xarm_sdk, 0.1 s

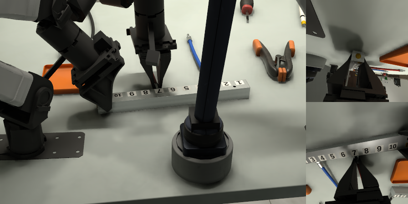R 212 65 22, 1 -4 -100, -14 99 -4, 10. L 165 166 17, 8 -62 -78, 99 13 0, 30. Camera -638 103 578, 82 -3 -58, -4 -100 -1
right.set_servo_cartesian([211.7, 64.9, 22.5, -177.8, 0.5, -172.1])
right.set_gripper_position(114)
left.set_servo_cartesian([165.0, 166.4, 17.3, 179.9, 38.5, 97.4])
left.set_gripper_position(338)

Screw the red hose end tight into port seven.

right.set_servo_cartesian([211.5, 66.3, 22.3, -168.1, 0.5, -172.0])
right.set_gripper_position(1)
left.set_servo_cartesian([165.0, 166.5, 17.3, 180.0, 38.5, 97.5])
left.set_gripper_position(225)
